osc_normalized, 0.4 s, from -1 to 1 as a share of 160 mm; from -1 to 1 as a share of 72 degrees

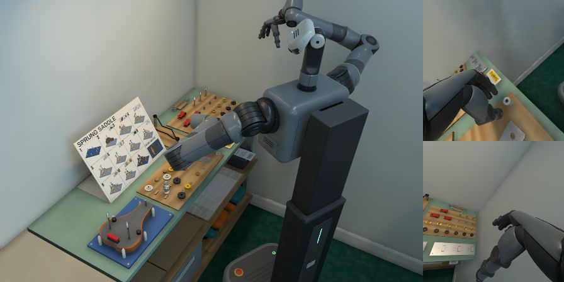R 551 -254 501, 0 0 -100, 100 0 0, 96, tips 17 -13 122, 29 106 123, 6 107 125, -18 107 121. L 471 83 55, -1 0 -100, -35 94 1, 32, tips 16 -23 123, 26 -71 125, 6 -71 125, -13 -40 67. Base. Camera -789 952 1287, 65 -44 -62, -54 -84 3

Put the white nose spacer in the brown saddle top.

[0.000, 0.000, 0.000, 0.000, 0.000, 0.000, -1.00, 0.000, 0.000, 0.000, 0.000, 0.000, 0.000, 0.000, 0.000, 0.000, 0.000, 0.000, 0.000, 0.000, -0.004, -0.012, 0.000, -0.001, 0.003, 0.33, 0.000, 0.000, 0.000, 0.000, 0.000, 0.000, 0.000, 0.000, 0.000, 0.000, 0.000, 0.000, 0.000, 0.000, 0.000]
